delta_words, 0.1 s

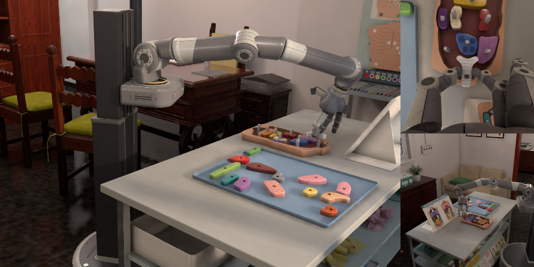R 495 542 1738, -26 94 22, 63 -1 78, 19, tips 0 -23 176, 30 105 172, 0 19 178, -30 98 175. Base. Camera 1450, 1 31 95, 100 -4 0

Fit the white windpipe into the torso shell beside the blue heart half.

R right 0 tipaway 0 close 15t500508497i500502499m500486494r500499500 B500500500
